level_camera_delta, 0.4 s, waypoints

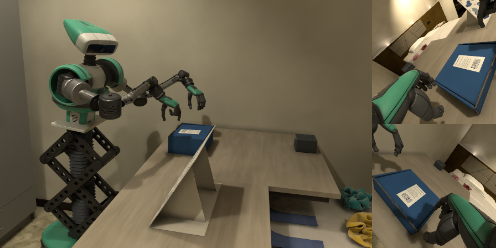R -60 469 1795, 3 99 11, 100 -4 7, 40, tips 15 9 125, 15 84 126, 6 44 74, -10 40 66, -21 39 59. L 69 473 2087, 4 99 -10, -71 10 69, 52, tips 16 -14 124, 21 -80 126, 4 -81 125, -13 -81 121, -27 -83 110. Base. Camera 1462, 1 27 96, 100 -3 0

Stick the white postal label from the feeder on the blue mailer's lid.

R495472439489509484501t500500500i500500500m500500500r500500500l500500499 L495488518501490493500t500500501i500501500m500500500r500500500l500500500 B500500500
